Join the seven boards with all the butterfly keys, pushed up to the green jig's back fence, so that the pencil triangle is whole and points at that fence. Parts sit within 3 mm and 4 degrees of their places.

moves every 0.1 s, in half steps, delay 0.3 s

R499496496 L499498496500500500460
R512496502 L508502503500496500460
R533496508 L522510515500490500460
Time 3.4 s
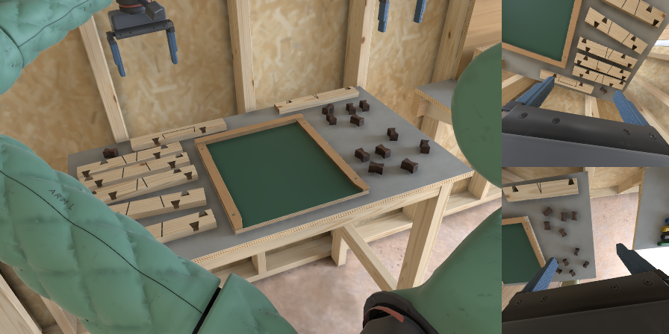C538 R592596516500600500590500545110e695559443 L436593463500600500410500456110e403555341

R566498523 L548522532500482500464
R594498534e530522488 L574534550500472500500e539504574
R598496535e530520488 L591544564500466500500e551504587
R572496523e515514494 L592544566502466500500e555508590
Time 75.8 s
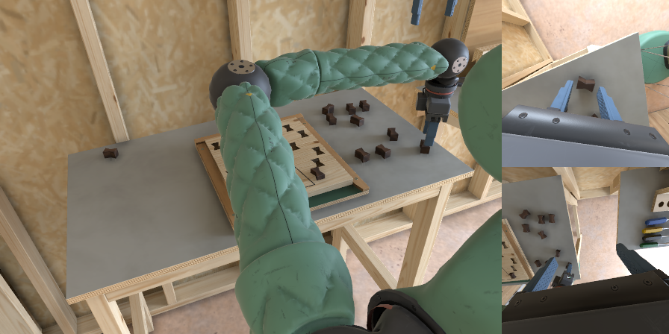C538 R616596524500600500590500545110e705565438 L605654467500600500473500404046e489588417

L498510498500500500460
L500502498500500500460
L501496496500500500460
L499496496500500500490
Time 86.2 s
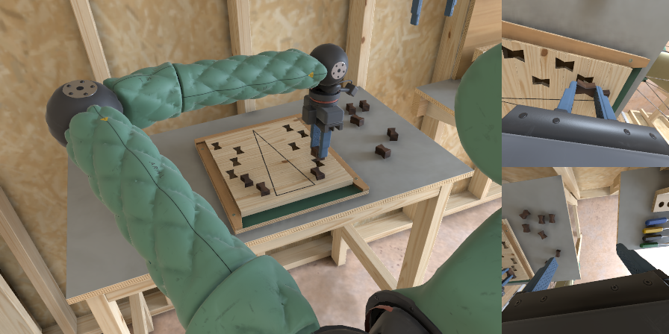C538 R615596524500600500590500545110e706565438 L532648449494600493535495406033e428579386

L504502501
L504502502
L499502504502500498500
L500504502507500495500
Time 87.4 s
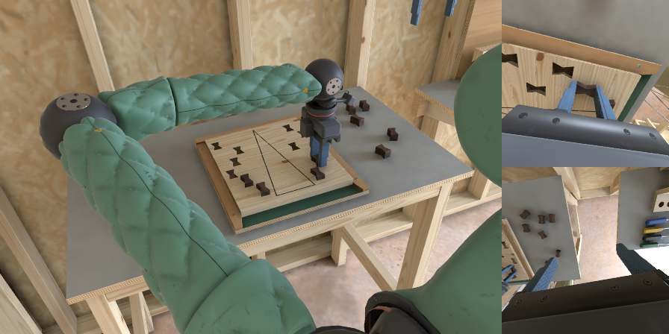C538 R615596524500600500590500545110e706565438 L532654449500600500534500406033e425584385

hold
L500498498
L500494498
L498478498
L506466499500498500500
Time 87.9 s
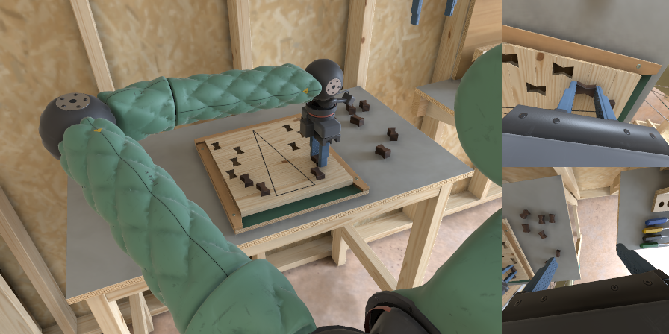C538 R615596524500600500590500545110e706565438 L532654449500600500534500406039e425584384

L539468511500494500500
L576478524500490500503
L597490531500488500500e582496565
L605496534500486500500e592498566
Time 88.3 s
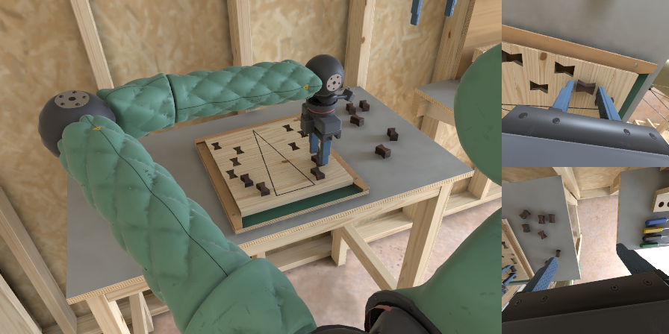C538 R615596524500600500590500545110e706565438 L533651450500600500535500406043e425582384

L605498534500486500500e597506565
L603498531502486498500e595508559
L599502529502486498500
L587508525502488500500
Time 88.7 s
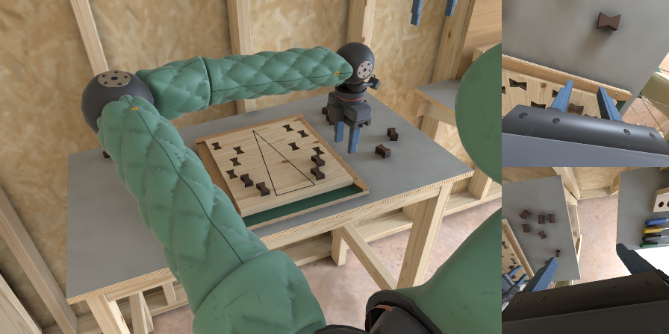C538 R616596524500600500590500545110e706565438 L552648456499600500543500410046e442580396

L554520517
L520526505500498498500
L500518498
hold
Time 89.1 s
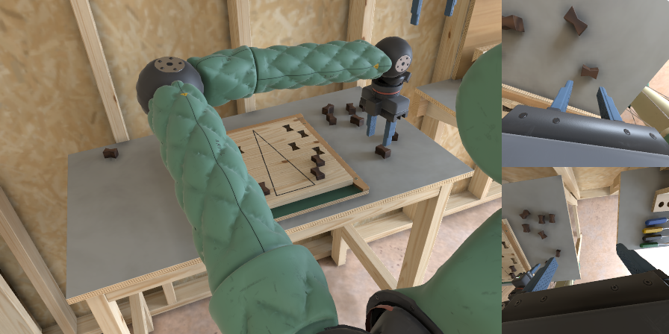C538 R615596524500600500590500545110e705565438 L574650463499600500552500414046e461580407

hold
hold
hold
hold
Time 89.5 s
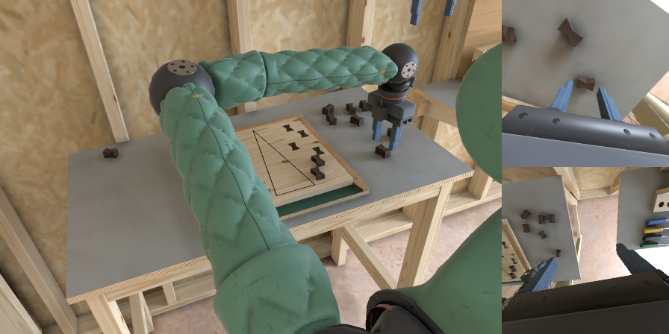C538 R615596524500600500590500545110e705565438 L576654464500600500553500415046e463582409

L498508498
L498518498
L499522496
L501518496502500500460
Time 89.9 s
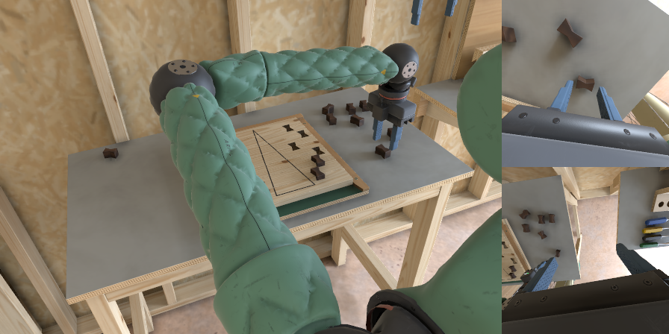C538 R616596524500600500590500545110e706565438 L577654464500600500552500415046e464583409

L500510498502500500460
L498502498500500500460
L498498498500500500490
L498494498500500500490
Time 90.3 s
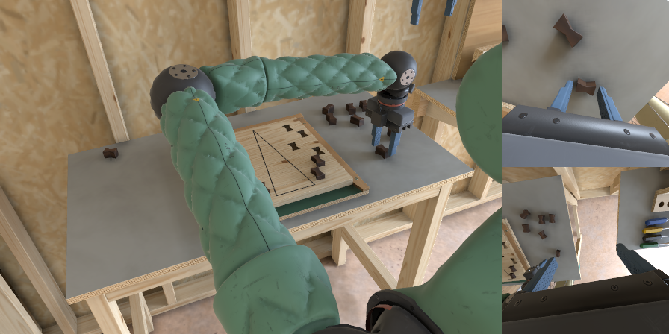C538 R615596524500600500590500545110e705565438 L576658464500600500553500415046e464585409

L498476498500500500490
L494454497500502500500
L467436494498506502500
L433432491496508501500
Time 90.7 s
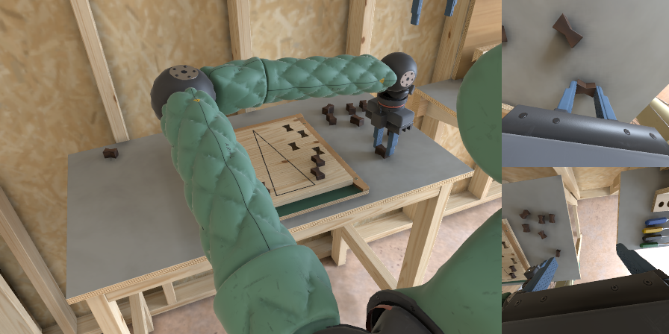C538 R615596524500600500590500545110e705565438 L576659464500600500552500415033e464585409

L398458491494512503500
L374486490494516503500
L366502491493518505500e419510455
L376504490493516505500e433508459
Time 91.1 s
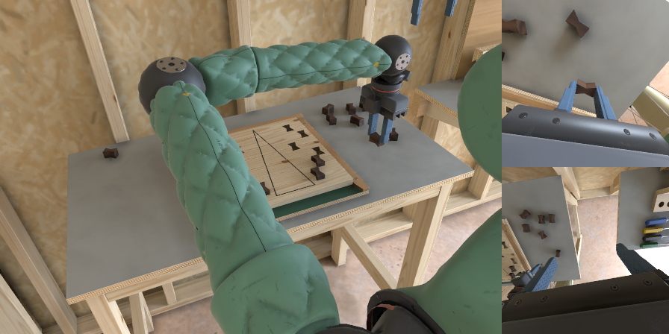C538 R615596524500600500590500545110e705565438 L569647464499600499549500413033e458580405

L406500492493512505500
L439500492496508503500
L470498494
L490498497500502500500
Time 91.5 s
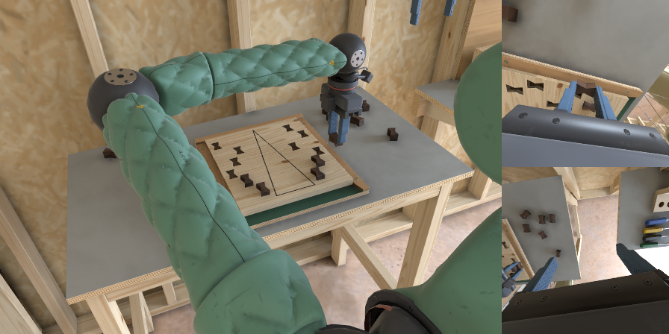C538 R615596524500600500590500545110e706565438 L542646462496600495538497408033e439580395

hold
hold
L501510496
L501524496
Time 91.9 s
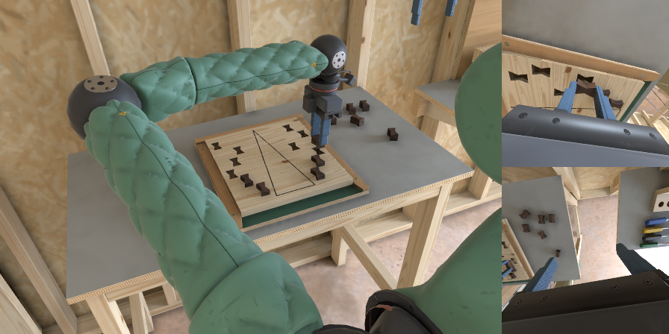C538 R616596524500600500590500545110e706565438 L534647462494600493535495406033e434580392

L500524498
L500512498
L502504498
L504502501
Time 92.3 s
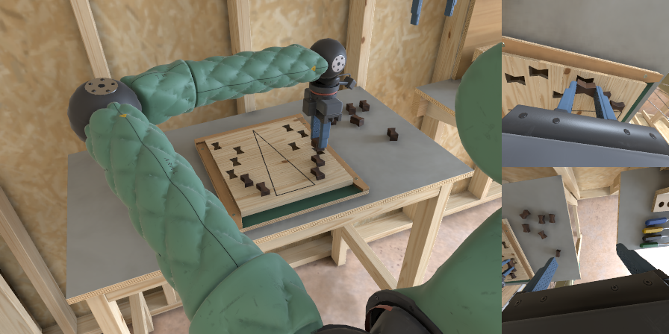C538 R615596524500600500590500545110e706565438 L534650461494600493534495406033e434582392

L502502502
L500502502
L498502500506500497500
L498504498511498493500
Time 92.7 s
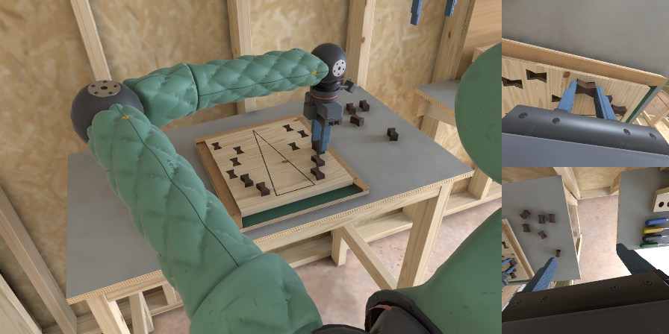C538 R615596524500600500590500545110e706565438 L534652462494600493535495406033e435583393

L496508498511500491500
L499510496509500493500
hold
L498500498502500498500
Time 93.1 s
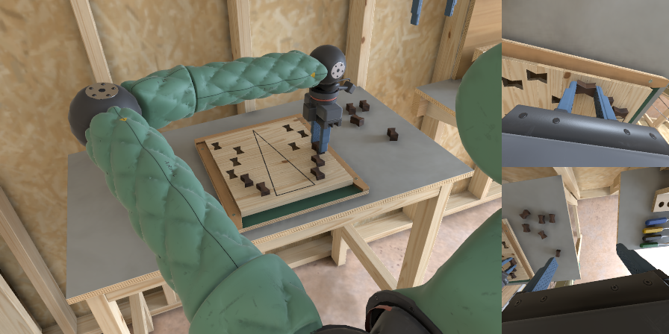C538 R615596524500600500590500545110e706565438 L534653462496600496535498406033e433584391

hold
hold
L498498498500500500510
hold
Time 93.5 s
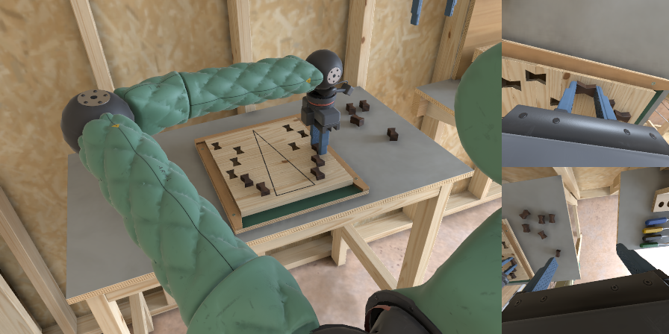C538 R615596524500600500590500545110e706565438 L534654462500600500535500406033e431586390

L498496498
L500492498
L502476500
L514460504502502500500
